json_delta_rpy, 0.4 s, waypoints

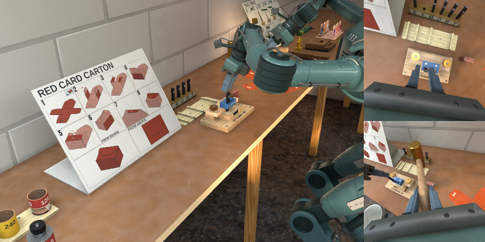R 433 -33 198, 65 34 -67, 46 -89 0, 23. L 478 194 135, 37 -4 -93, -11 -99 0, 22. Base. Camera 38 1268 613, 45 -76 -47, -87 -49 -4

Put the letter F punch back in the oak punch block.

{"right": {"position": {"x": -0.3, "y": 1.9, "z": 3.5}, "rotation": {"roll": 0.4, "pitch": -1.4, "yaw": -0.1}, "grip": 0.00}, "left": {"position": {"x": -1.9, "y": -8.0, "z": -30.8}, "rotation": {"roll": -0.2, "pitch": 0.0, "yaw": 0.0}}}
